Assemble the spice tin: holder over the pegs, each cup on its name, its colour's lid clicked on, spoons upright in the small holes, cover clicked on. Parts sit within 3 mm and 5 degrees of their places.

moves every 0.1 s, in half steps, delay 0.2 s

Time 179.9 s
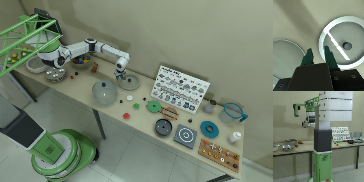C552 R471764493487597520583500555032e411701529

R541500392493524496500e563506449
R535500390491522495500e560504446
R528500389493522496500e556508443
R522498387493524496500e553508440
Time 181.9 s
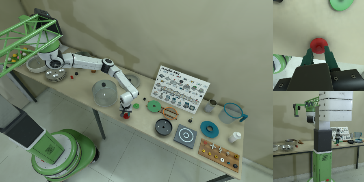C552 R489780409500600500599500489032e448712480

R502524501
R502528501
R500522500
R498514499
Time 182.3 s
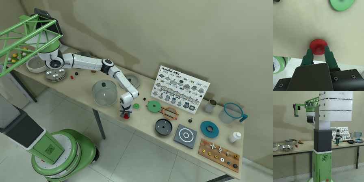C552 R490783409500600500599500489032e447714480

hold
hold
R500498500500500500475
hold
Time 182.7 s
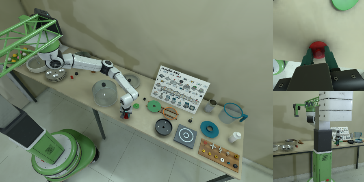C552 R490786409500600500599500489032e447715479

hold
hold
hold
hold
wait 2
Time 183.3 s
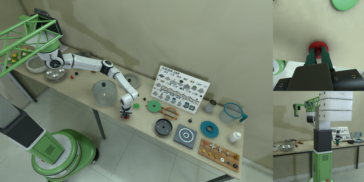C552 R490786409500600500599500489017e447715479

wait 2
R500474500
R499446502499500502500
R496418507e511462521
R491402516e510452530
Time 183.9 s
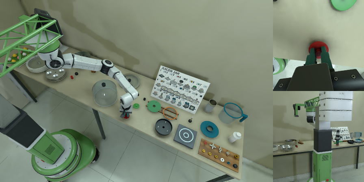C552 R490782409500600500599500489016e447715480

R481398531e501454544
R468406546e491462556
R459420562e479466569
R451432574
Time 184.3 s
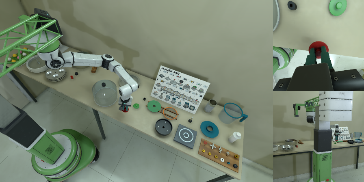C552 R487763414500600499599500489016e448706486

R447442581
R446448583
R445448584e447474579
R445448584e446448580
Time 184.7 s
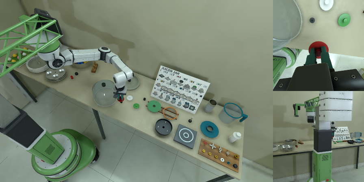C552 R476748430500600499599500489016e442700502

R443452586e437444581
R442456587e427458574
R441466589e414450576
R438478592e403456571
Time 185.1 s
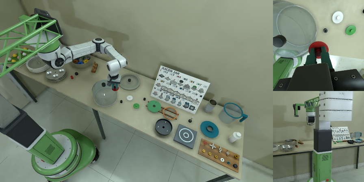C552 R465738448500600500599500489016e430692519

R437490593e389478565
R438496595e382494556
R438502595e377498546
R437510593e369506537
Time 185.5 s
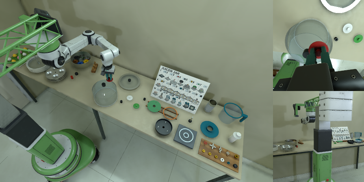C552 R452734467500600499599500489016e409685534

R438516592e368508526
R439522590e366510516
R441524592e370504506
R441522592
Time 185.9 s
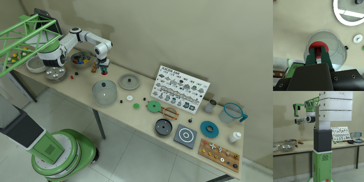C552 R438737487500600499599500489016e381685542

R439522590
R438524592
R439524593
R439524590e403496471
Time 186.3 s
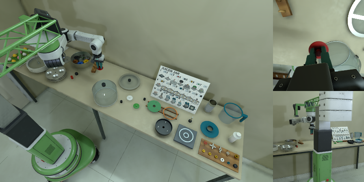C552 R426742507500600499599500489016e354687542

R439524590
R441524592
R441524592
R439524590
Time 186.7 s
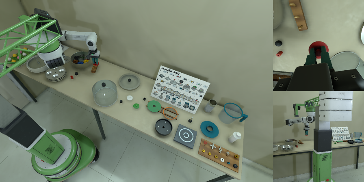C552 R413747526500600499599500489016e333687536

R438524592
R438524592
R441524592
R439524590
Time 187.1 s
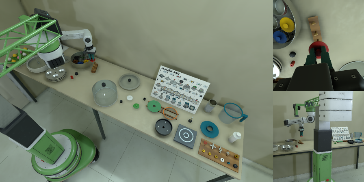C552 R400752546500600499599500489016e321689529

R439522590
R439524590
R443526589
R447530581e506506502
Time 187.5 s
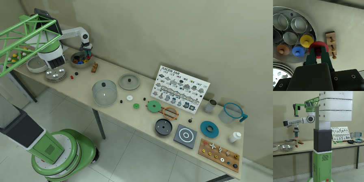C552 R387757565500600499599500489016e316691526

R461530559e507504504
R477526536
R492516515
hold
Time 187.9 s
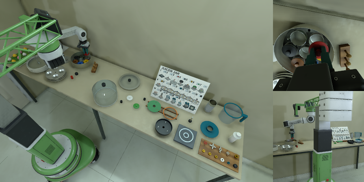C552 R377764580500600499599500489016e317692526

hold
hold
hold
R500522497
R498542496501502498500
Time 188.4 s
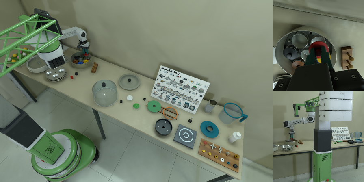C552 R376765582499600500599501489016e317693526

R498546496
R498534499
R501528498
R501522498
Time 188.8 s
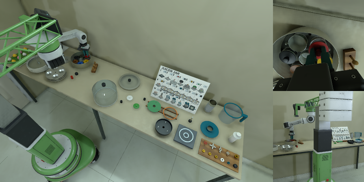C552 R376772581500600500599500488016e318697525

R500518500
R500518500
hold
hold
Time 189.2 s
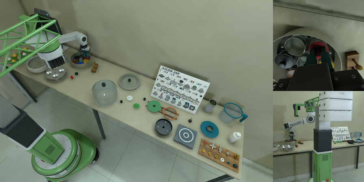C552 R376776581500600500599500488016e319700524

R500510500
R500504500
R500498500e500494503
R502492501e500492503
Re500492503
hold
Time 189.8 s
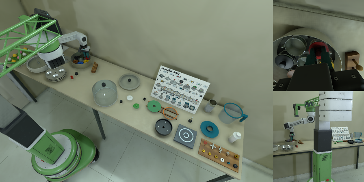C552 R376776581500600500599500488016e318700524

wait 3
R500502500
R500506500500500500510
hold
hold
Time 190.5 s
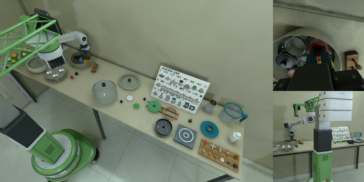C552 R376776581500600500599500488016e319699525

hold
hold
hold
hold
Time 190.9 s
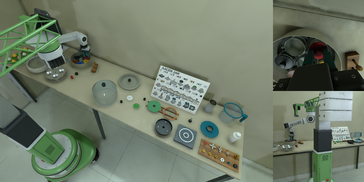C552 R376777581500600500599500488026e319699525

hold
R501476498
R503454497
R509444489
R522450474500500500506
R544458453e495476503
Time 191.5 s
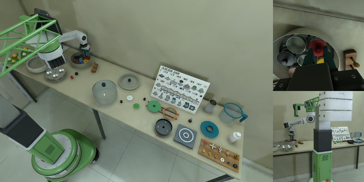C552 R376772581500600500599500488026e318697525

R561466434
R573476420
R577480416
R577484416e527498518
